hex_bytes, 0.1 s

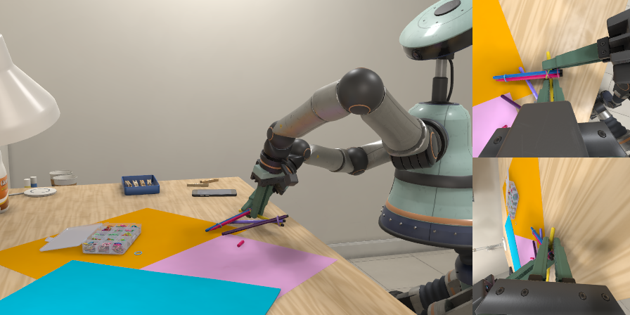R 32 388 1400, -62 62 -49, 48 79 38, 11. L 54 383 1364, -23 92 31, 79 0 61, 7. Camera 417, 0 17 98, 100 0 0

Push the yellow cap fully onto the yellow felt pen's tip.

800800800800800800DE2800800800800800800FFF
